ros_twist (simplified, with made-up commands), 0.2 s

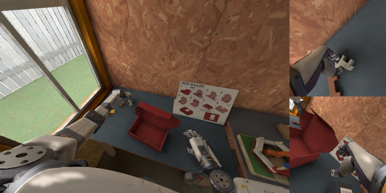R 391 -154 170, 49 19 -85, 80 31 52, 65, tips 15 7 124, 21 86 126, 4 86 125, -12 87 122, -27 89 109. L 698 356 16, 0 0 -100, -99 12 0, 18, tips 15 -29 125, 21 -58 126, 4 -65 126, -12 -55 122, -27 -58 109. Camera 127 23 749, 67 20 -72, 28 -96 0

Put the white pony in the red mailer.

right_twist: {linear: {x: 0.000, y: 0.000, z: 0.000}, angular: {x: 0.00, y: 0.00, z: 0.00}}
right_gripper: {position: 0.065}
right_thumb: {thumb_x: 0.000, thumb_y: 0.000, thumb_z: 0.000}
right_index: {index_x: 0.000, index_y: 0.000, index_z: 0.000}
right_middle: {middle_x: 0.000, middle_y: 0.000, middle_z: 0.000}
right_ring: {ring_x: 0.000, ring_y: 0.000, ring_z: 0.000}
right_little: {little_x: 0.000, little_y: 0.000, little_z: 0.000}
left_twist: {linear: {x: 0.000, y: 0.000, z: 0.000}, angular: {x: 0.00, y: 0.00, z: 0.00}}
left_gripper: {position: 0.000}
left_thumb: {thumb_x: 0.002, thumb_y: -0.046, thumb_z: -0.014}
left_index: {index_x: 0.000, index_y: 0.020, index_z: -0.007}
left_middle: {middle_x: -0.001, middle_y: 0.007, middle_z: -0.003}
left_ring: {ring_x: 0.000, ring_y: 0.000, ring_z: 0.000}
left_little: {little_x: 0.000, little_y: 0.000, little_z: 0.000}
